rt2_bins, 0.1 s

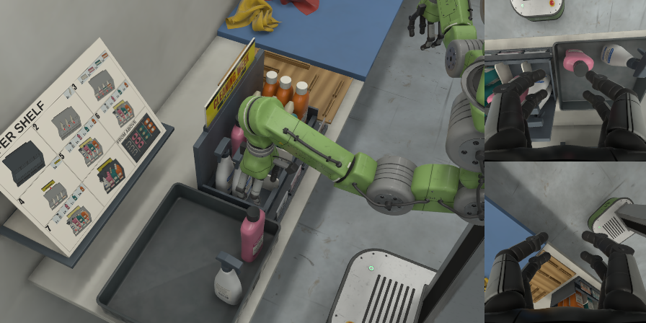R 250 -538 211, 0 0 -100, -70 71 0, 50, tips 19 -33 146, 18 33 147, -18 33 147, -18 -33 146. L 475 230 258, 0 -1 -100, 9 100 -1, 60, tips 18 38 147, 18 -38 147, -18 -38 147, -18 38 146. Base. Camera 200 914 1311, 26 -55 -79, -91 -42 0

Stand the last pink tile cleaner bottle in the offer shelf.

0 128 128 128 128 128 128 154 128 128 128 128 128 128 128 128 128 128 128 128 127 134 120 128 128 128 133 128 128 128 128 128 128 128 128 128 128 128 128 128 128 128
